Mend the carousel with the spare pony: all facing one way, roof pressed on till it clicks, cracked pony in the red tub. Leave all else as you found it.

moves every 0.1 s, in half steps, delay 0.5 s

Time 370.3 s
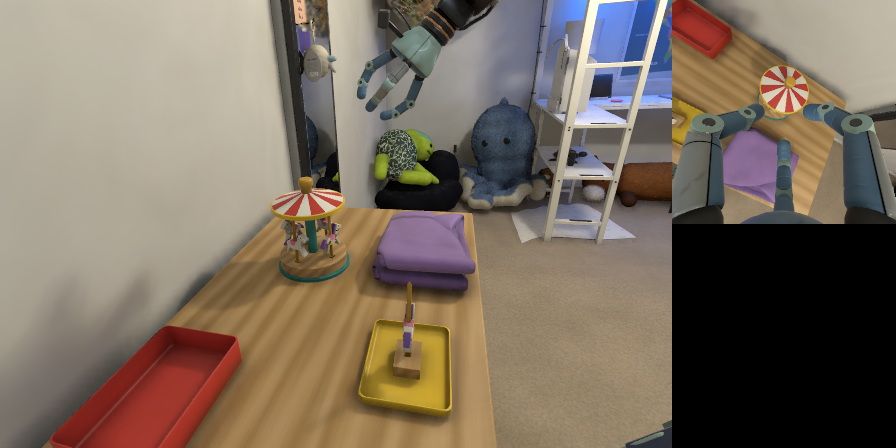C524 R514523434434575505512504599047t500468646i527515646m473516646e596440362

R465524503524476485500
R465526503524476485500
R465524503522476486500
R464526501522476486500
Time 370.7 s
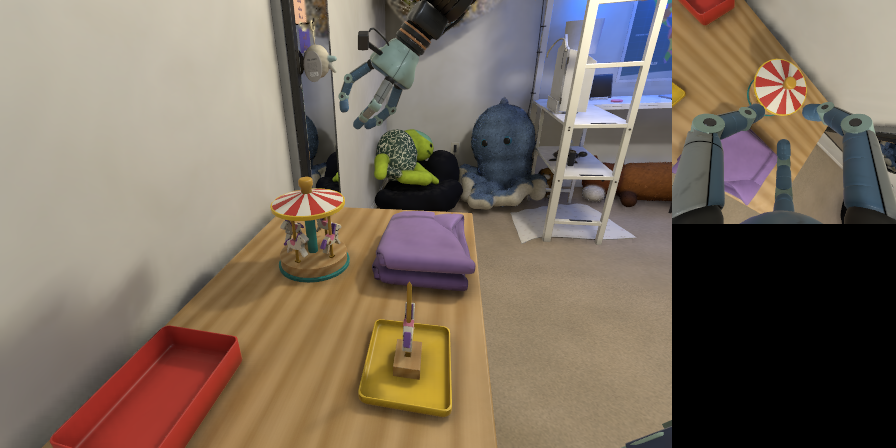C524 R507529435441580508494485599051t500466646i529516646m471516646e590444365

R464526501524476485500
R465526503523476483500
R464526501521474484500
R464526501521474484500
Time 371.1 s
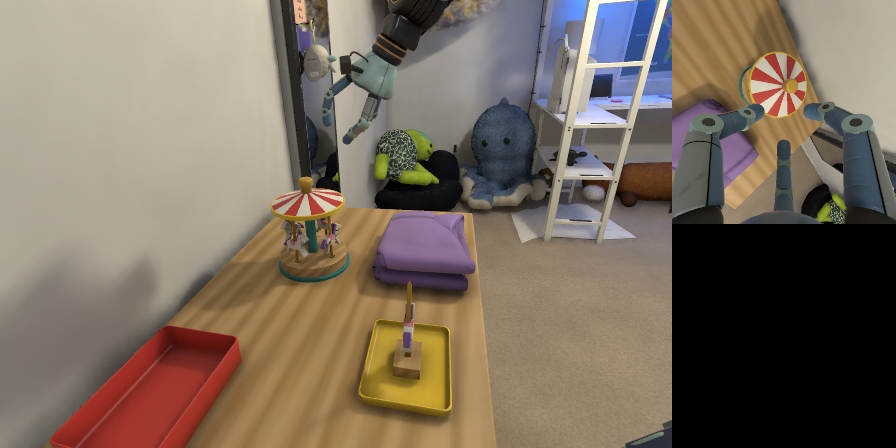C524 R500535436449585512473470592052t500466646i530517646m470517646e584448367

R465526503523474483500
R465524503521476484500
R467524502519476485500
R473520501516480487500
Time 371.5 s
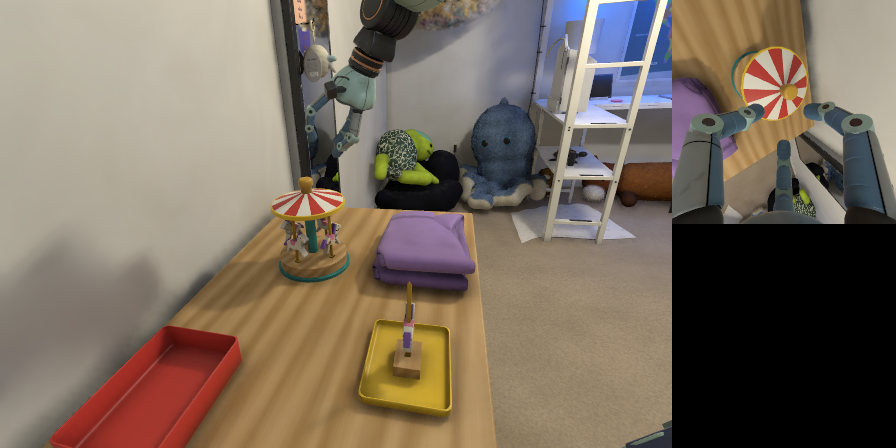C524 R492541437456588517452461579052t500466646i530517646m470517646e577454369

R482514501511486491500
R491506500507494496500
hold
R500500500500500500500
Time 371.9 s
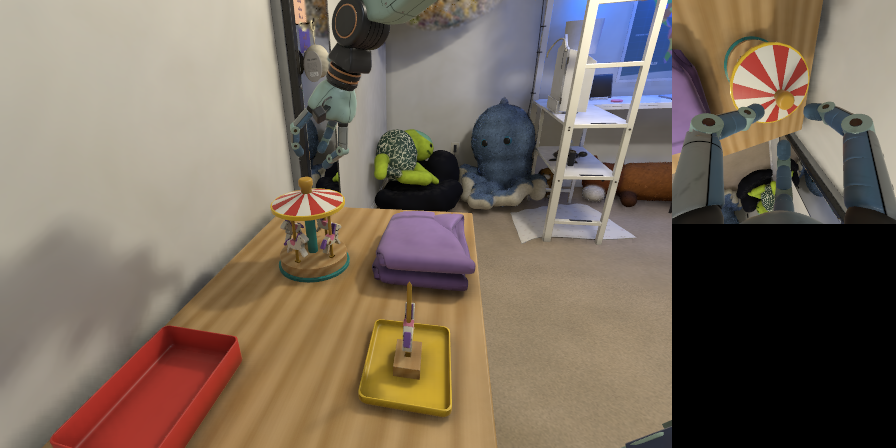C524 R485546438464590523433458561052t500466646i530517646m470517646e570460370

hold
hold
R496518505t500502499i497498499m503498499
R492536511t500512497i485492495m515492495
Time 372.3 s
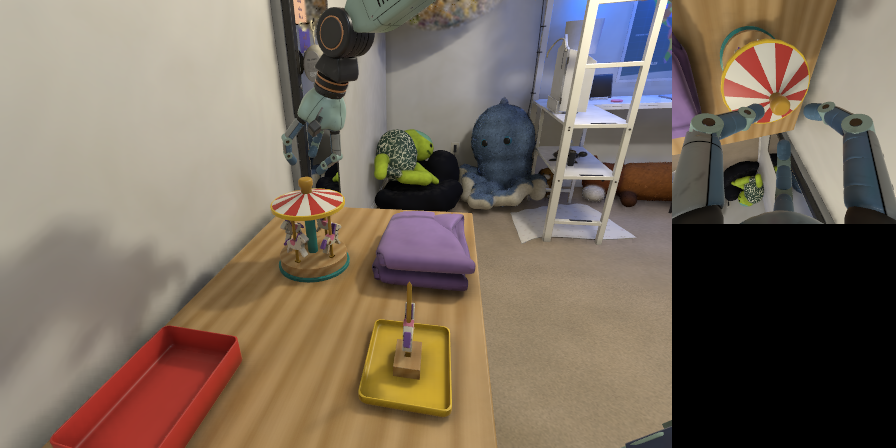C524 R483548438466590526428457554052t500466646i530517646m470517646e568462370

R490548515t500504500i495497499m505497499
R488546516t500513496i484491494m516491494
R491542512t500496502i505503503m495503503
R492534511
R496518505i510506504m490506504
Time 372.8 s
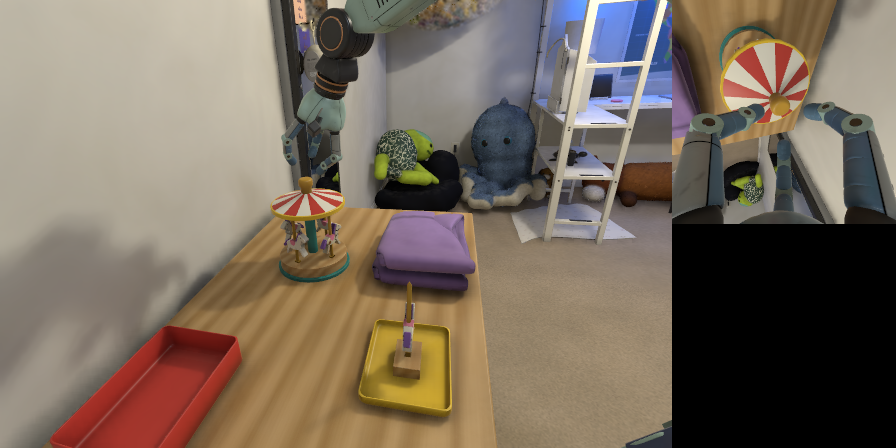C524 R482551438466591525428458555049t500467646i528516646m472516646e566465371

Ri505503502
R500500500i502501500m498501500
Rt500505500i496497500m504498500
Ri495497500
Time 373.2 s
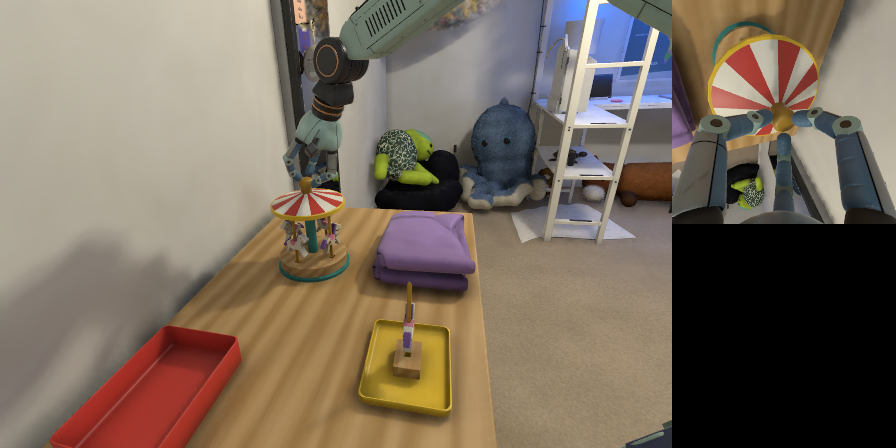C524 R480560441466591525428458555031t500475645i519511644m481511644e563471375

Rt500505500
R500498500t500505500i495497500m504497500
Rt500505500i495497500m504497500
Rt500505500i495497500m504497500
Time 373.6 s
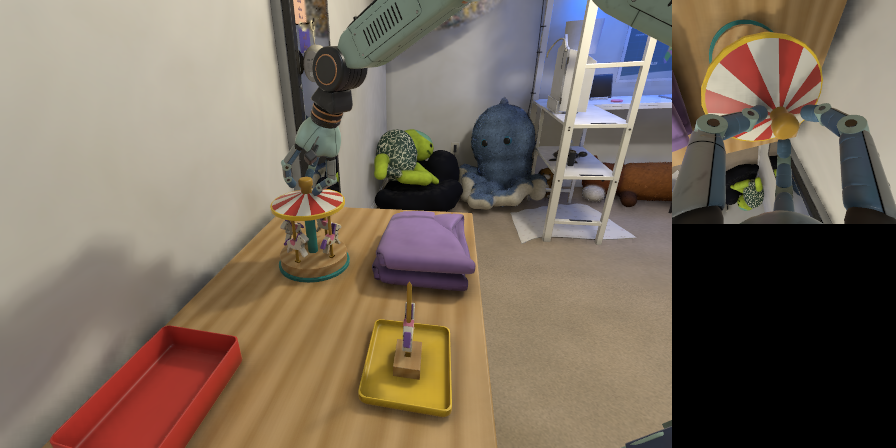C524 R480562442466591525428458555045t500470647i526515647m474515647e563472375

Rt500505500i499500499m504498500
Rt500505498i492496496m506497497
Rt500515492i478488487m520489489
Rt500520489i472484483m525485484
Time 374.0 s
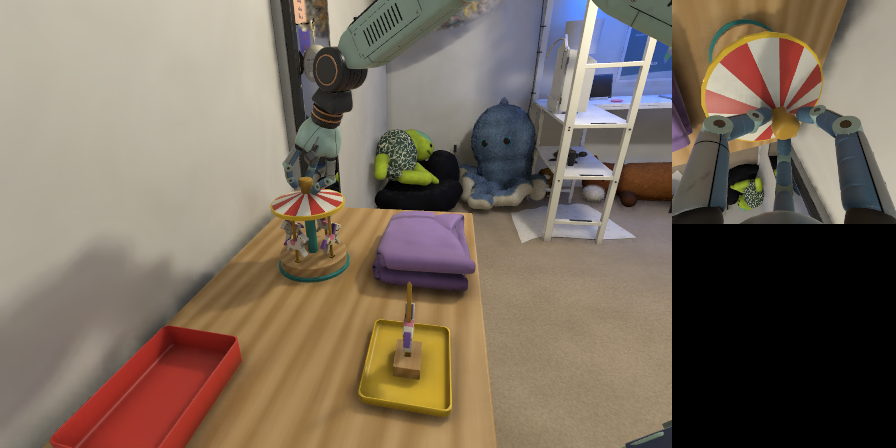C524 R479562442466591525428458555032t500477647i521512647m479512647e563472375

R500498500m524486485
R500490500
R500480500
R502468499t500521488i471484481m527485482
R502466499t500519490i474485484m524487485
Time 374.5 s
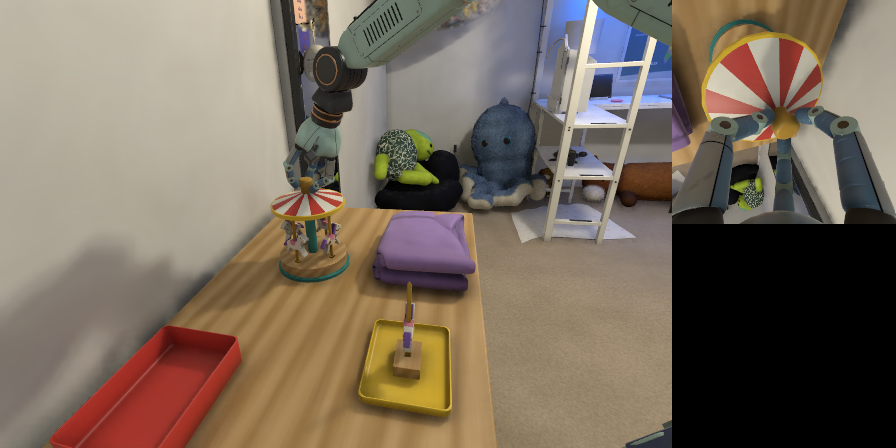C524 R479562442466591525428458555026t500481646i519511646m482510646e563472375

R500464500
R500460500
R502474499t500521488i471483481m527486482
Rt500523487i469481478m530484479
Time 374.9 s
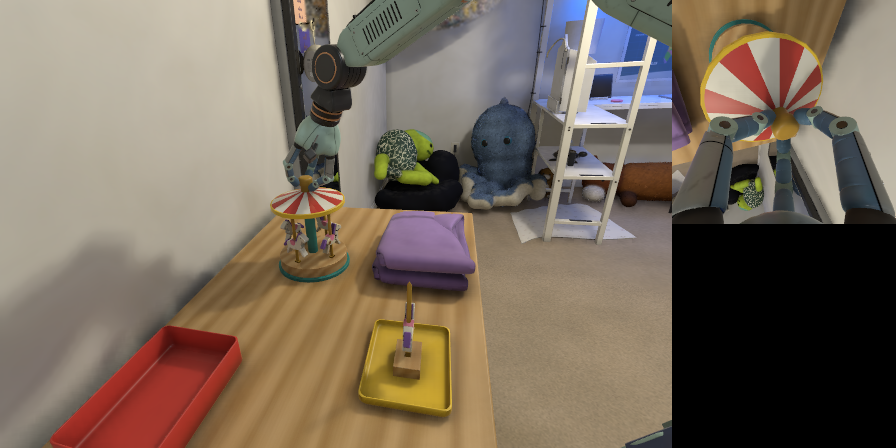C524 R479559442466591525428458555025t500481646i518511646m482510646e564470374

R500500500t500526485i466480475m533482476
hold
hold
R491494475
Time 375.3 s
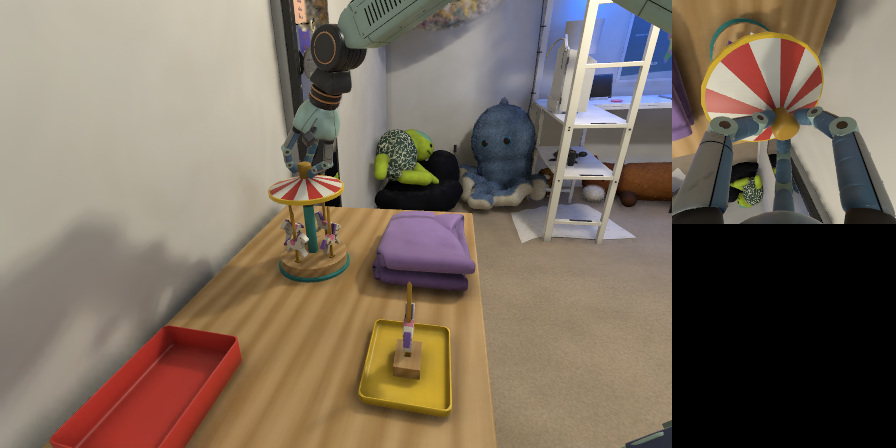C524 R479551442466590525428457554025t500481646i518511646m482510646e565468373

R480488447
R470484425
R464482410
R462492402
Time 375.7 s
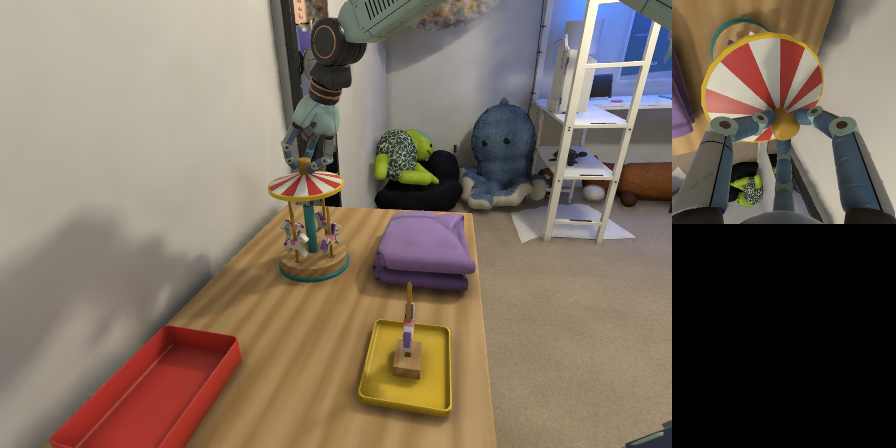C524 R480551442466591525428458555024t500481646i518511646m482510646e565468373

R461502400498498501500
R466526409
R468550417
R473572435
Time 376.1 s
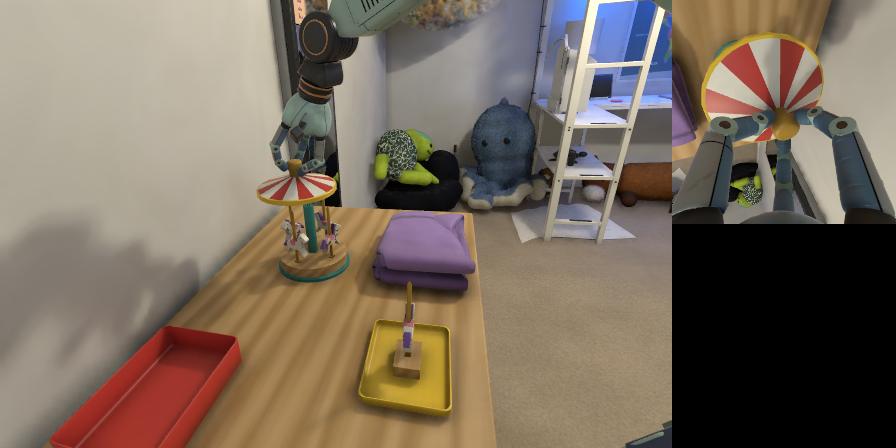C524 R474548427466590526428457554024t500481646i518511646m482510646e564464366

R478588448
R484594463498498501500
R488598470
R490598474
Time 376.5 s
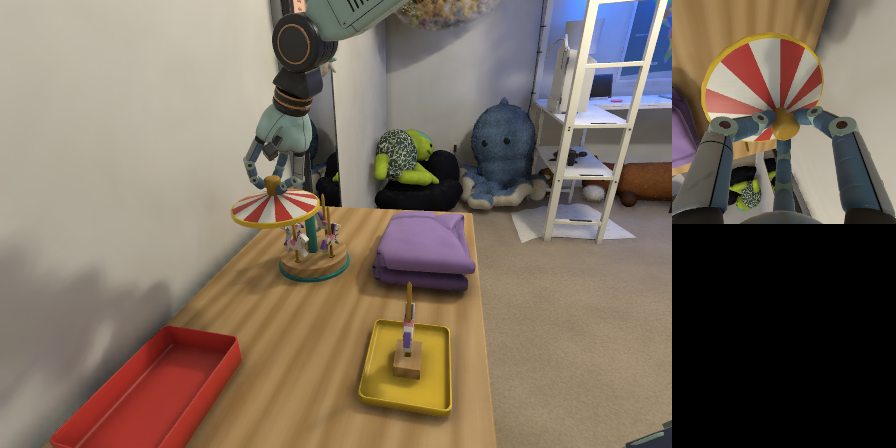C524 R466554407466590525427457554024t500481646i518511646m482510646e560463357

R491594475
R495576482
R497558490
R499544494m533483476
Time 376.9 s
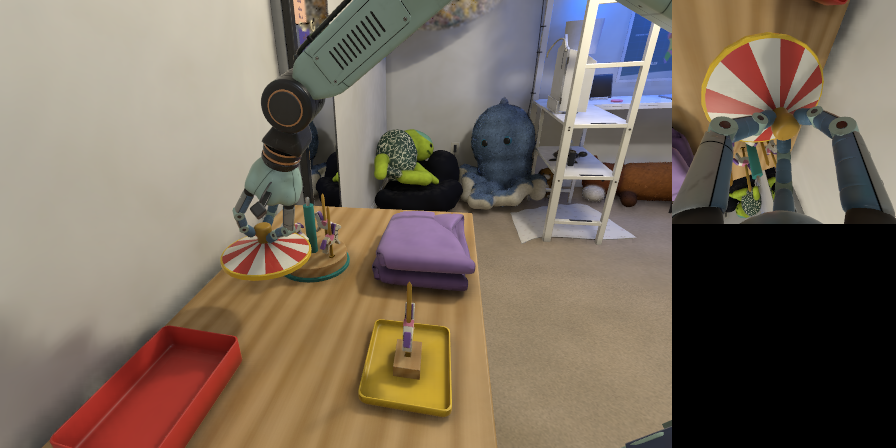C524 R462574398466591524427458554024t500481646i518511646m482510646e553472356

R498536496
R499532498
R500532500t500520489i473484483m526487484
R500520500t500507497i490494496m510495496
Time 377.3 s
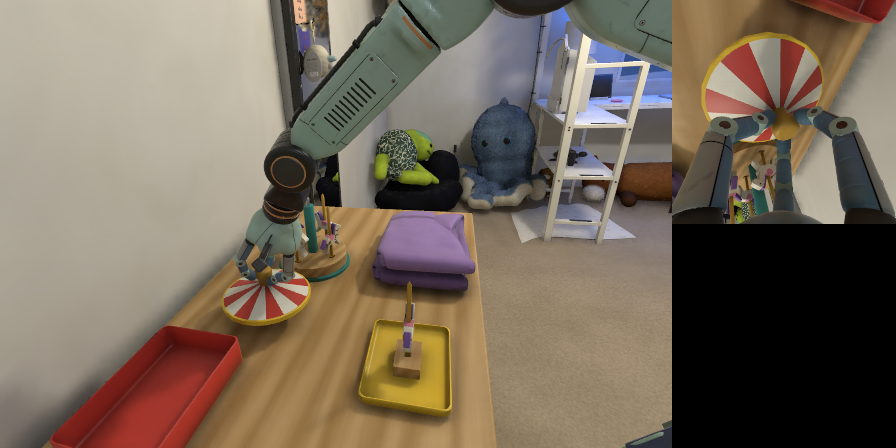C524 R461591395465591524427458554024t500481646i518511646m482510646e547481356

Rt500499500i501500500m499500500
Rt500497500i502501500m497501500
Rt500495500i504502500m496502500
Rt500490500i507504499m492505500
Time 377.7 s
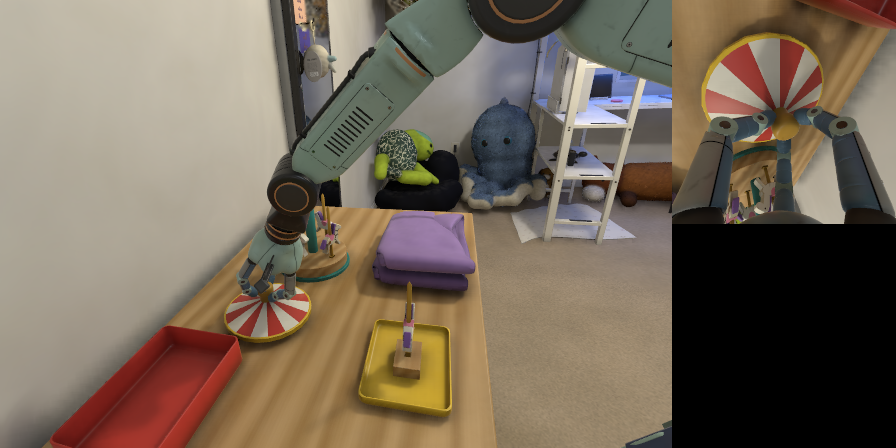C524 R461599394465591524427458554024t500481646i519510646m482510646e545486356

Rt500491500
Ri504503500m496503501
Rt500498500m499501500
hold
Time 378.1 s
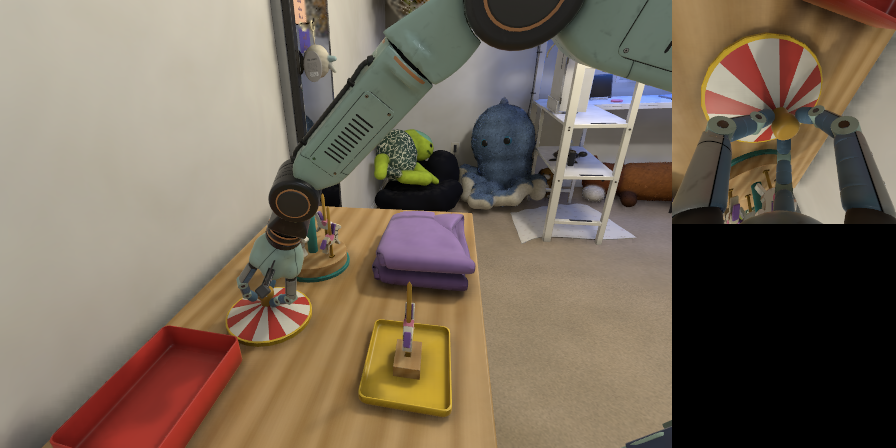C524 R460599394465591524427458554031t500478646i521512647m479512646e545486356

Rt500500501
hold
hold
R512474493500498500500
R525448491502496499500t500501500i499499500
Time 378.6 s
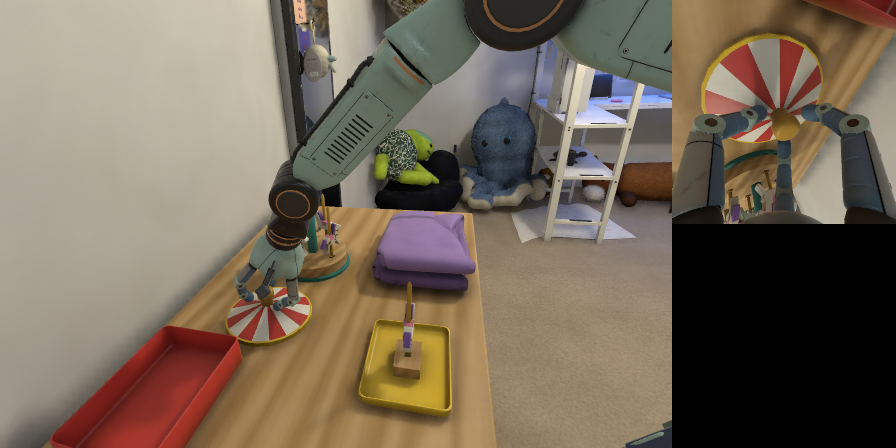C524 R460599394465591524427458554046t500469647i527516647m474515646e545486356

R532440505509488491500t500501500m500499500
R535452522513480479500
R530466534514476476500
R526478538514476476500
R525482541516474475500
R525482541516474475500
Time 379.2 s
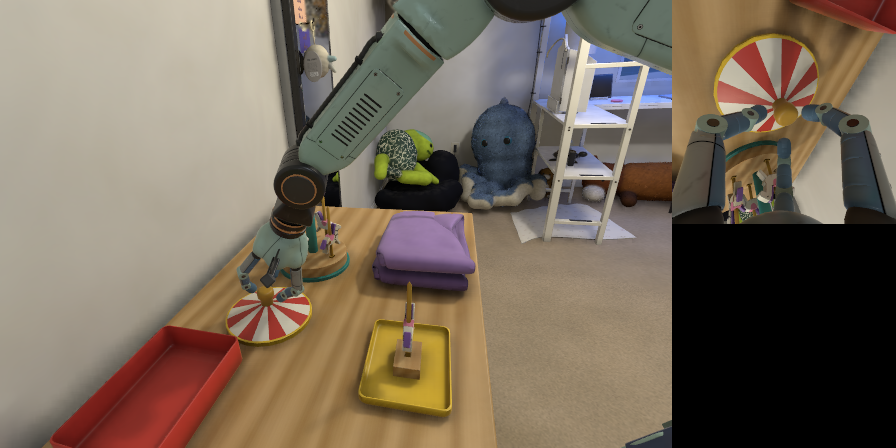C524 R465591394466591525424458549045t500470647i527515647m474515646e549478355

R527482540516476475500
R527482540516476475500
R527484540513474474500
R526484538513474474500
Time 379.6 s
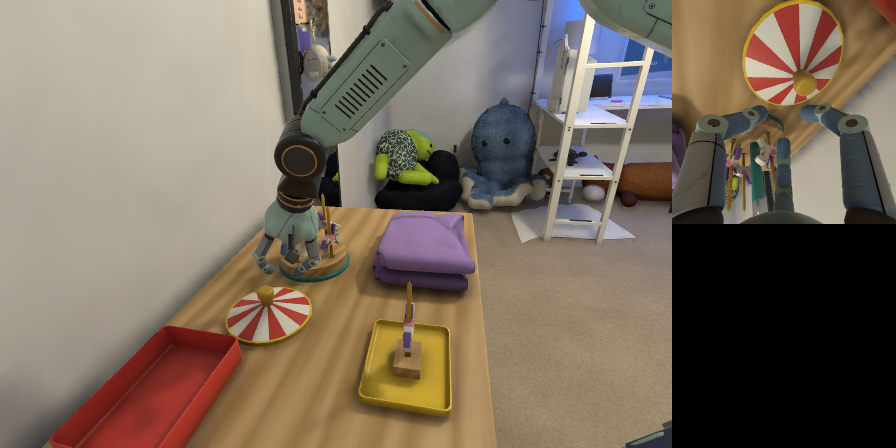C524 R472585402477593530410469529044t500470647i526515647m474515646e551475357

R527482540512474473500
R526482538512476473500
R525484541511476474500
R526484538510476472500
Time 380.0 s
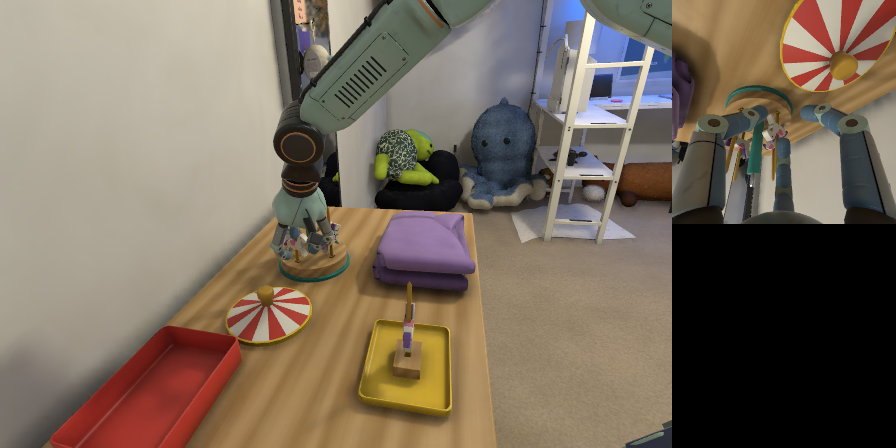C524 R478581410488592536402484508044t500470647i526515647m474515646e552475359

R527484540510476472500
R526484538510476472500
R523484538508476473500
R522486536507478476500
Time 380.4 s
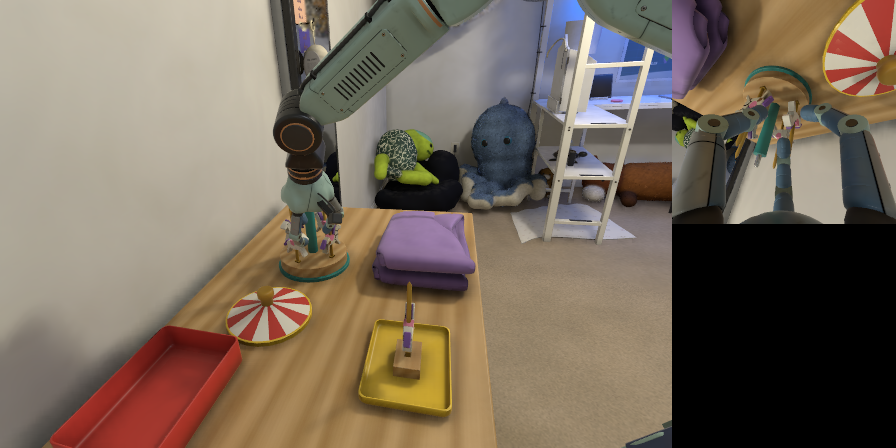C524 R484577419499591542401504488044t500470647i526515647m474515646e552476361

R520490528507484480500
R512492518507488487500
R505496509503494494500
R501498502
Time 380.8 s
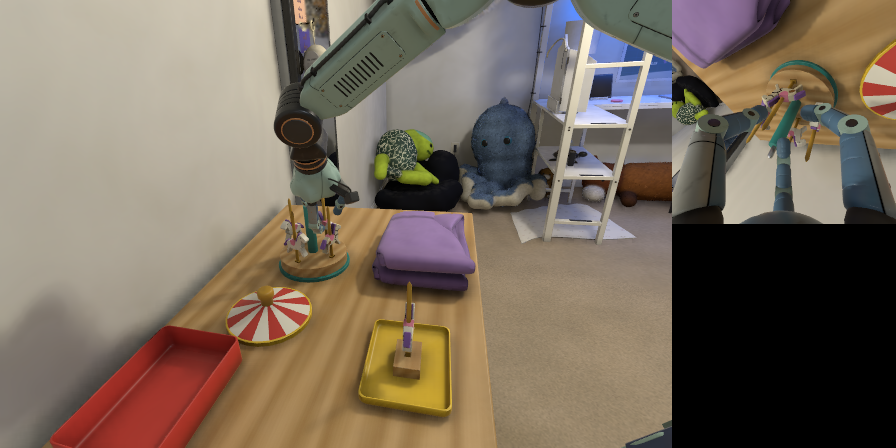C524 R489573428509587548408526470044t500470647i526515647m474515646e552477363

hold
hold
R500528500501498497500
R501556502503498496500
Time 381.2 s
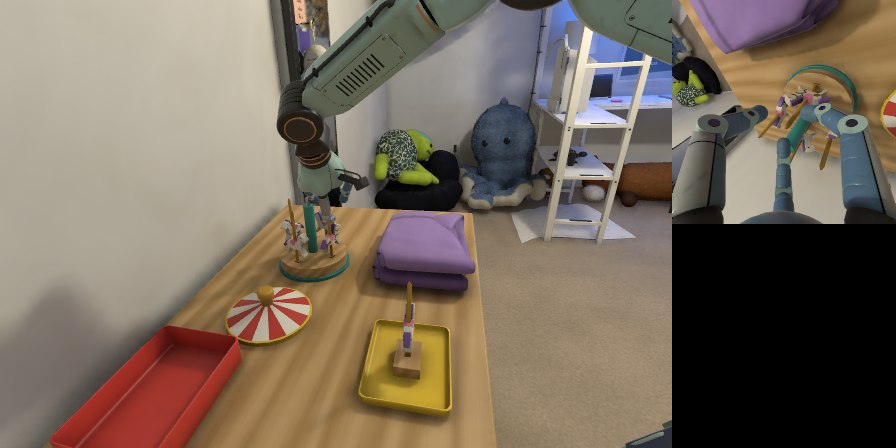C524 R493571433513584552414536463044t500470647i526515647m474515646e553478364

R499572503
R501572502502498499500t500505500i496498500m504498500
R501564502
R502552499i496498500m504498500
R500528500t500503499i496498499m503499499
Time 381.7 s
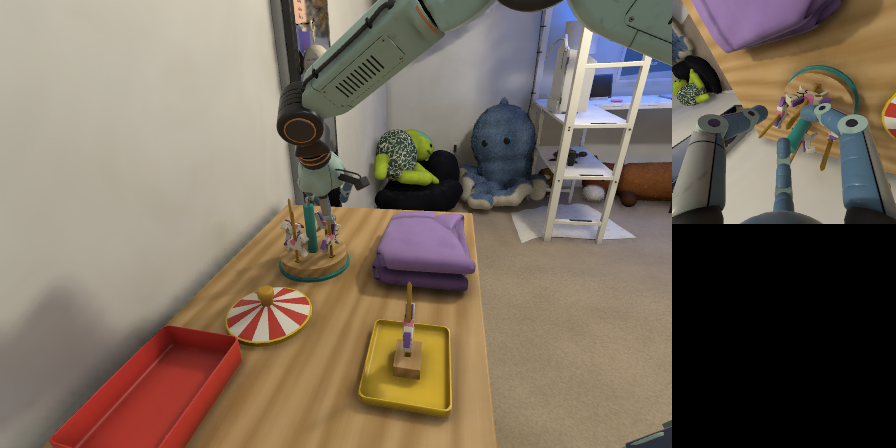C524 R493575432514584553415537463044t500470647i526515647m474515646e551481365

Rt500507497i491495496m509495497
Rt500499500i499500500m501500500
R500500500t500503501i498499501m502499501
Ri500500502m497502501
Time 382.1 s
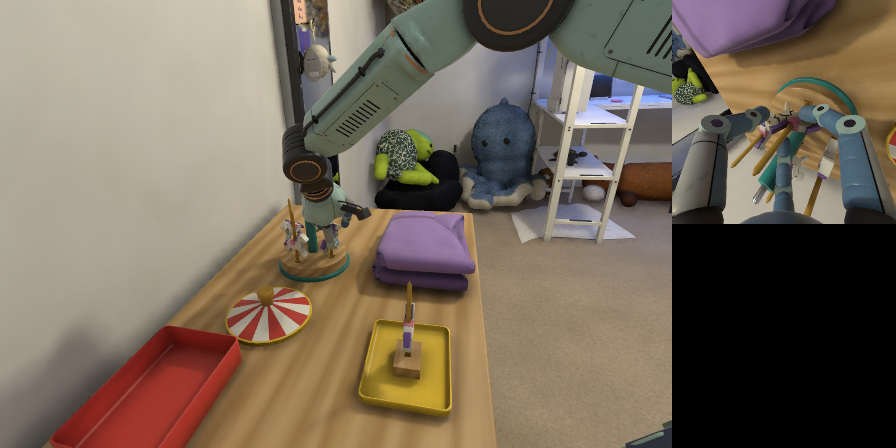C524 R493590433514583554416539462037t500475647i523513647m477513646e548489366

Ri498498501
Rt500505500i496498500
Rt500505500i496498500
Rt500505500i496498500
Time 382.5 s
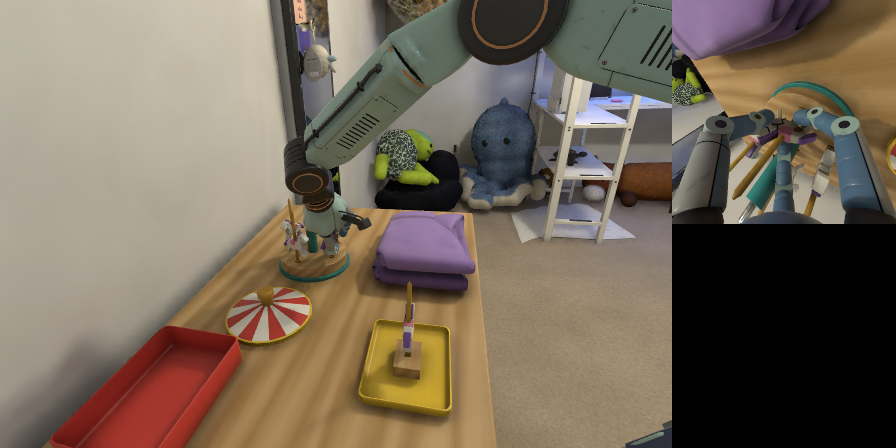C524 R493592433514583554416538462029t500478646i518511645m480511646e548490366

Rt500505500i496497500
Rt500505500i496497500
Rt500505500i496497500
Rt500505500i495498500
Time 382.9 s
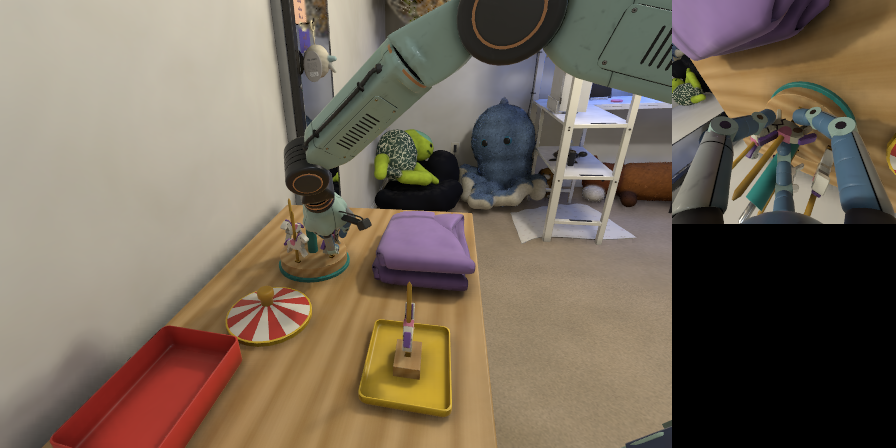C524 R493592433514583554416538462026t500482647i516509647m478513646e548490366

Rt500505500i495498500
Rt500505500i495497500
Ri495497500
Rt500504498i495497497m505497499
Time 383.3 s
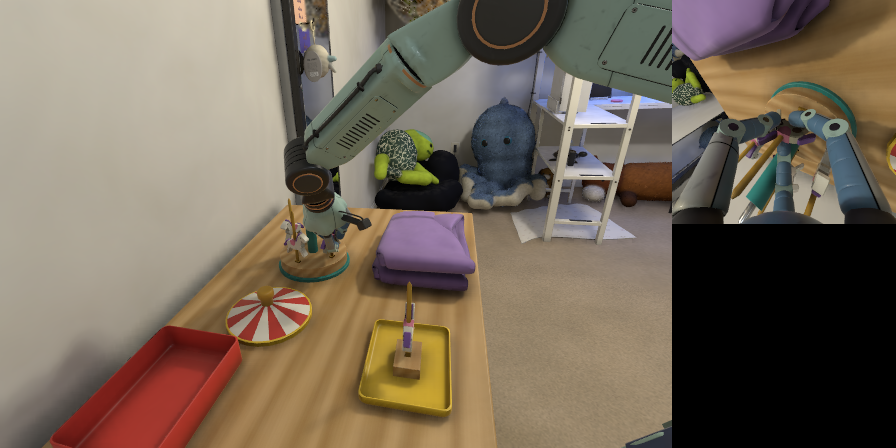C524 R493592433514583554416538462018t500488647i512507647m478513646e548490366

Rt500509495i490494493m510494496
Rt500510495i489493493m511493496
R500496500t500510494i488492492m512493495
R500478500t500511494i486491491m514492494
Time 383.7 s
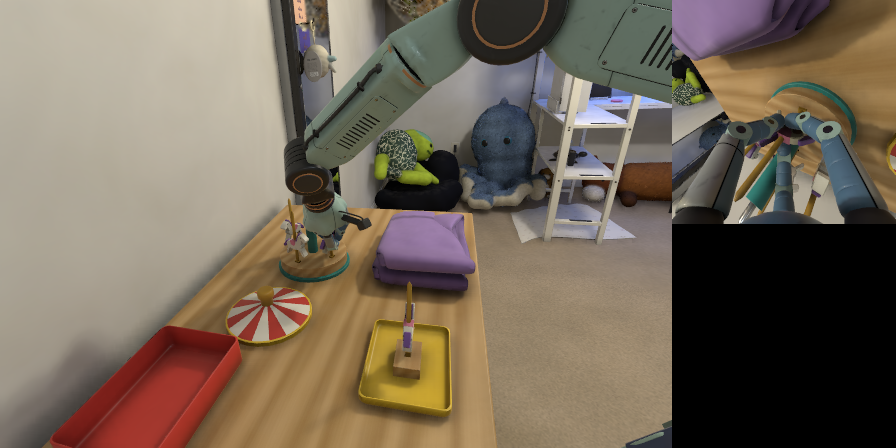C524 R493592433514583554416538462012t500493647i507505648m477513646e548490366

R500460500m513492494
R500454500t500511494
R499458498t500512494i485491490m514491494
R499476498t500513493i484490489m515490493
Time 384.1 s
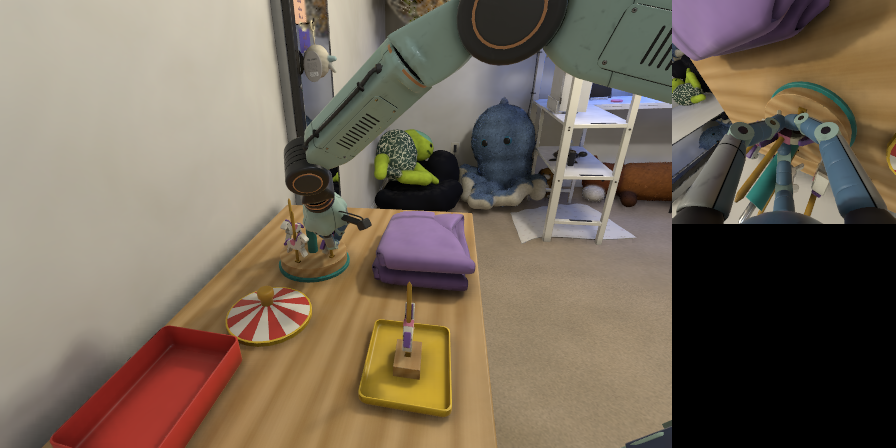C524 R493592433514583554416538462009t500495647i506504647m480512646e548490366

Rt500515491i482489487m517490491
Rt500511494i486491491m513492494
hold
hold
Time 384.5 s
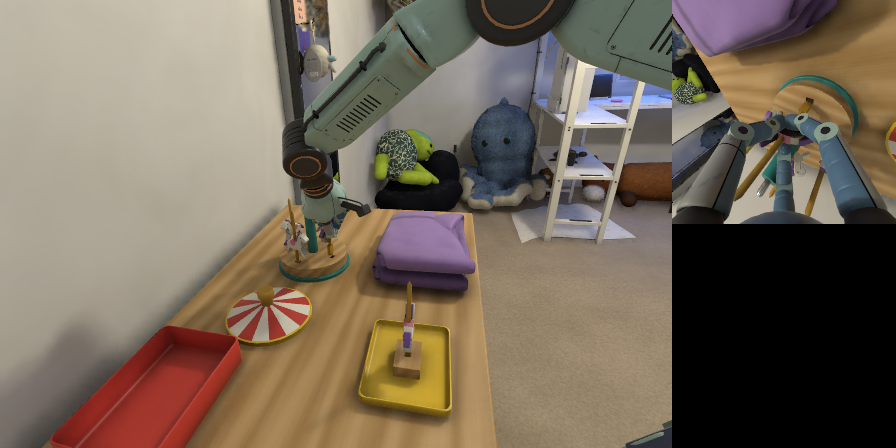C524 R493583433514583554416538462008t500495646i506504647m480512646e550484365

R490496478495498503500
R479494450486494508500
R471490427481492511500
R463488413475490512500t500512493i485491490
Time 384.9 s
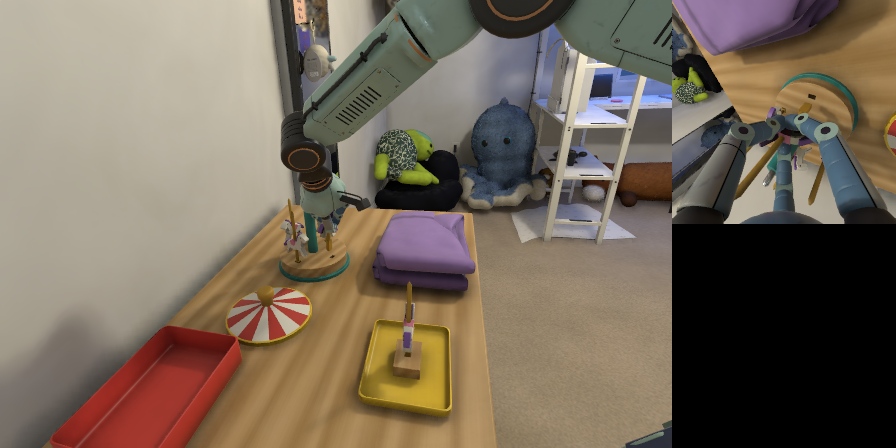C524 R493582433514583554416538462008t500495647i506504647m480512646e550484365

R459488406473488513500t500513492i484490488m515491492
R459488404471488514500t500515492i482489487m517490492
R456488403470488516500t500515491i481488486m518489491
R454492404472488515500
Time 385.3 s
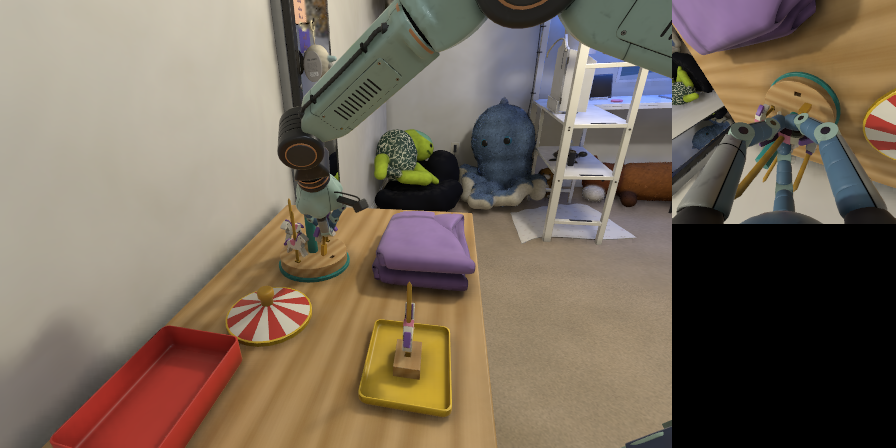C524 R489581423508588547416531456008t500495647i506504647m480512646e551480362

R451494406472488515500
R447496408470488516500
R444498410471488518500
R440502412473488517500
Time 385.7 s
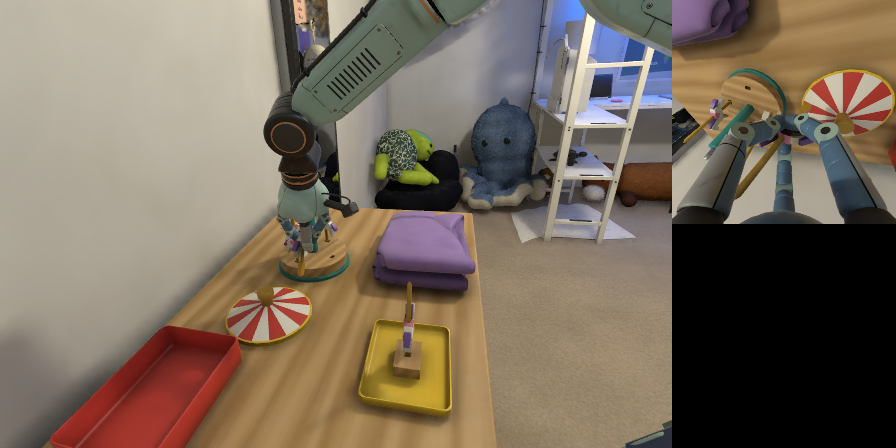C524 R479579402495596528418512445007t500495647i506504647m481512646e552474356

R437506416473488517500
R434508418472488520500
R431510421473488522500
R430512422475488521500
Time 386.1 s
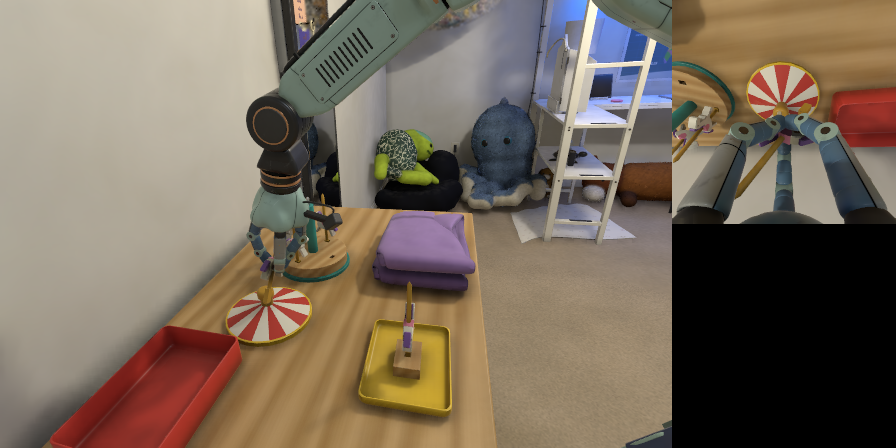C524 R467578381482598508422491438007t500495646i506504647m481512646e551473353

R429514421474488519500
R427516422475488521500
R429518425475488521500
R434522429477490520500
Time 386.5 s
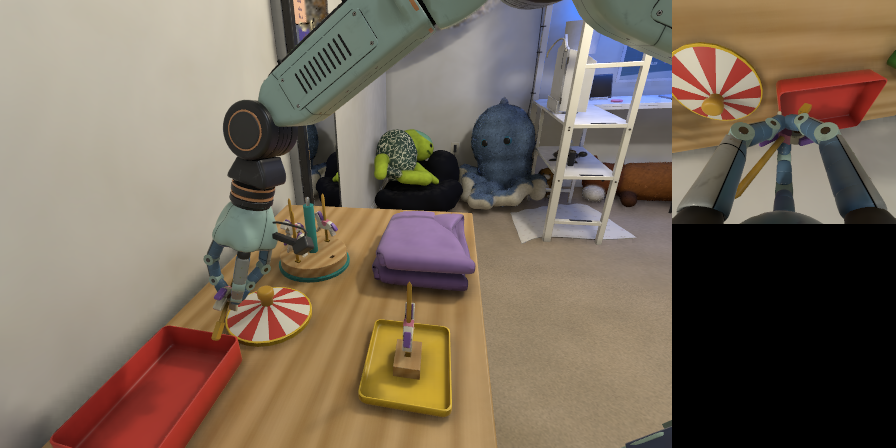C524 R453579363469594487431469435007t500495646i506504647m481512646e547479350

R455534452483492514500
R476544472489496509500
R491530491
R497512499t500511494i487491491m512493495
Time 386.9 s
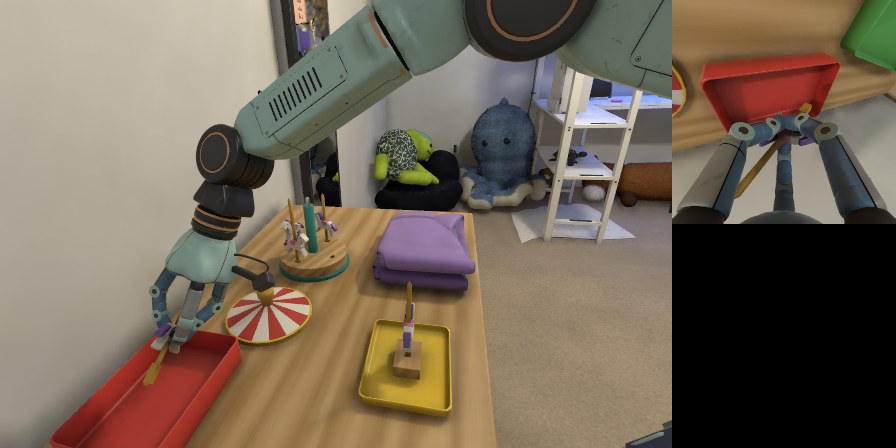C524 R437582345459585468442448437007t500495646i506504647m481512646e540493348

R498502501499500503500
hold
hold
R496492505500508500500
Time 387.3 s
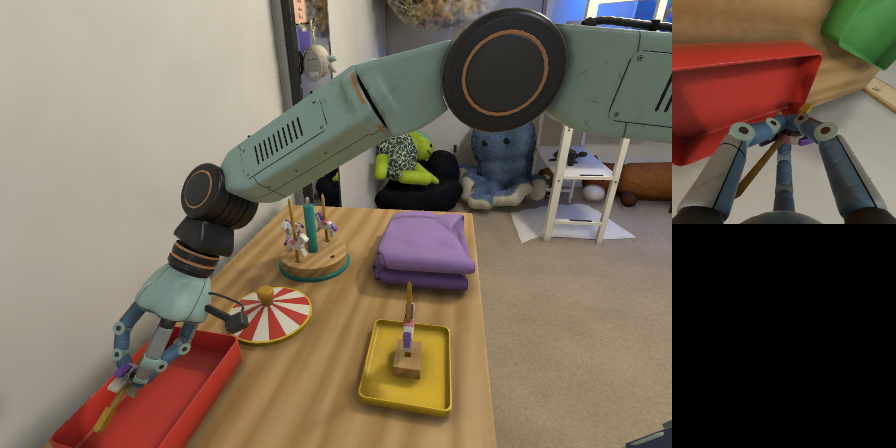C524 R431589338455579459447439440007t500495646i506504647m481512646e537504347

R491486509500518500500
R491482512502526499500
R487482514502530499500
R485482515500532500500i486491490m513492494
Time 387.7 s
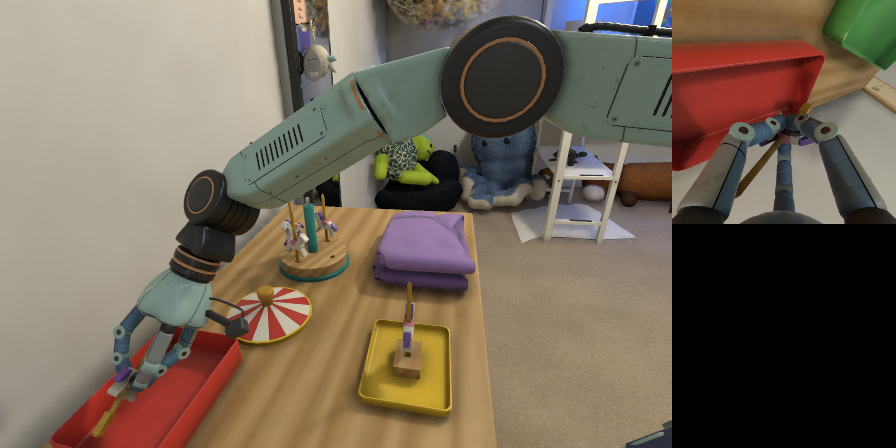C524 R430590338454579459448439440008t500495647i506504647m480512646e537505347

R485490515498530501500i486491491
R490512508498520501500
R496532502500508500500
R498528501
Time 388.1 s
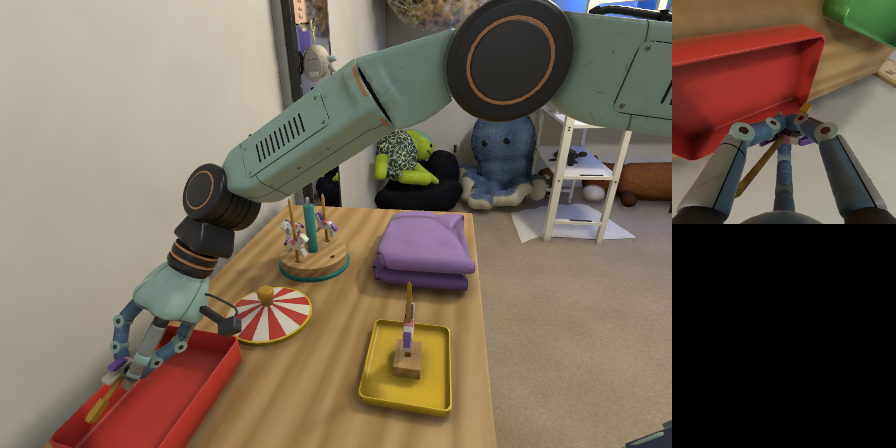C524 R428586341448579468438439450008t500495647i506504647m480512646e538499346

hold
hold
hold
R500518500
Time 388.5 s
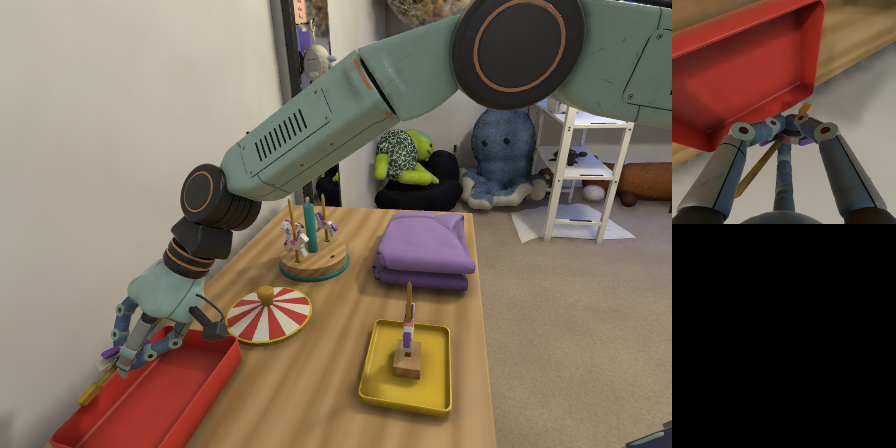C524 R426588343444579476431439460008t500495647i506504647m480512646e538499345

R500536500
R500546500
R500546500
R500544500
R500534500t500510494i487491491m512492495
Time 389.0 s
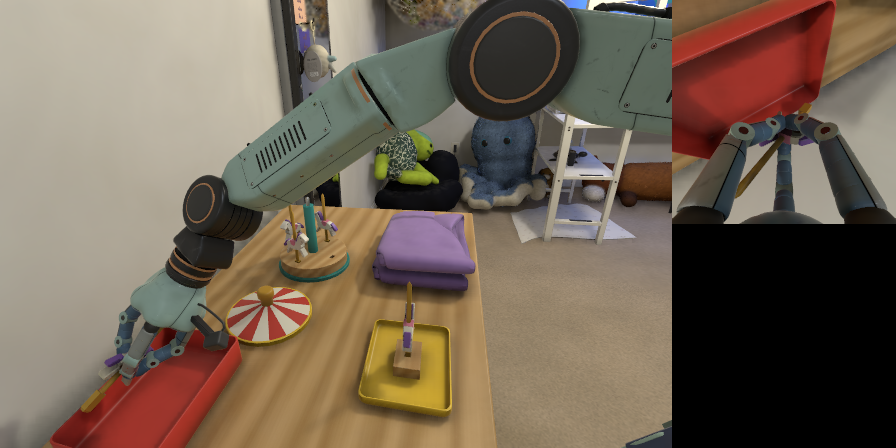C524 R426590343443579476432439460008t500495647i506504647m480512646e537501345

R500520500t500503496i494495494m509494496
Rt500489499i507503498m502498499
Rt500481500i515509500m498501501
Rt500482501i516510501m497502501
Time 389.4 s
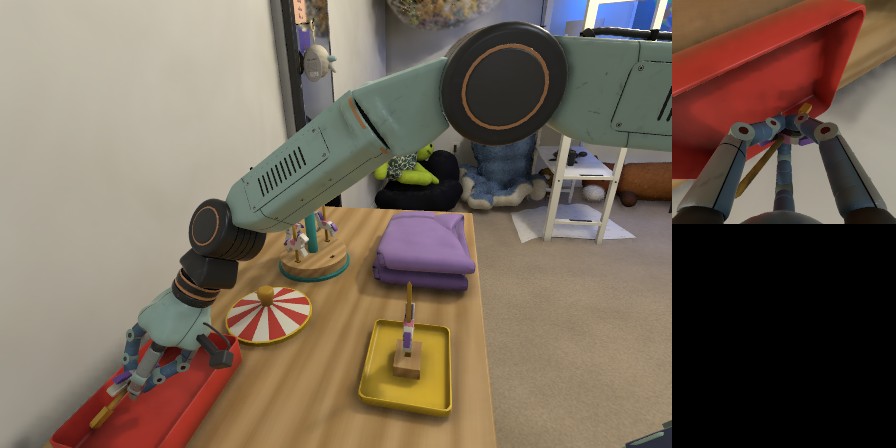C524 R426600343444579476431439460008t500495647i506504647m480512646e536509345

Rt500487501i513508502
Rt500495500i506503500
Rt500499500i502501500
hold
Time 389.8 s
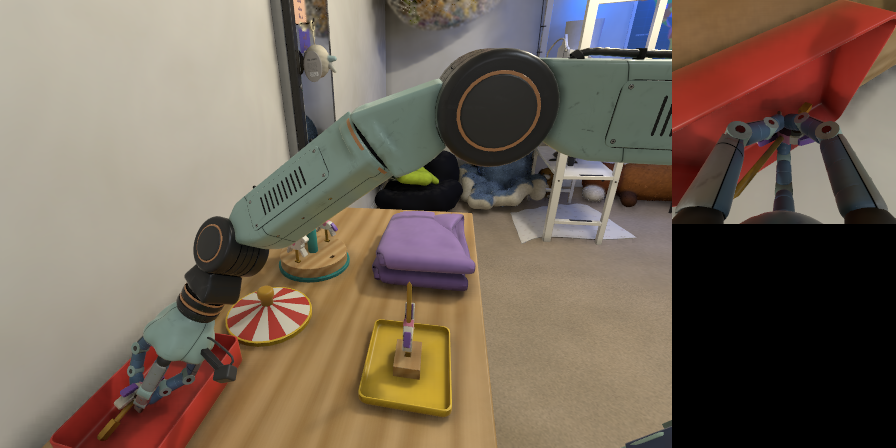C524 R426603343443579476432439460013t500489645i509504645m480511646e536511345

hold
hold
hold
hold
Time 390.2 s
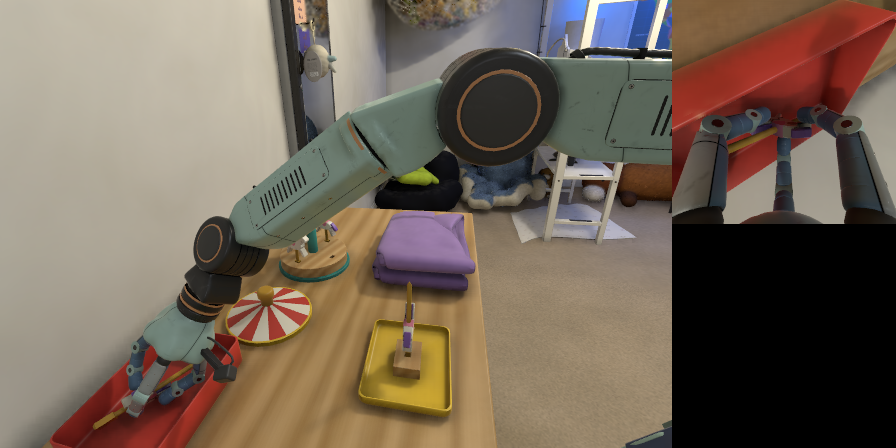C524 R426603343443579476432439460037t500473646i523513646m478513647e536511345

hold
R500470500t500496500i503502500m496502500
R504442500t500494500i505503500m494503500
R523424505507500496500t500493500i506504500m494504500
R545420512513498491500
R567436518518498488500
R586456523524496485500
R597464527526496481500
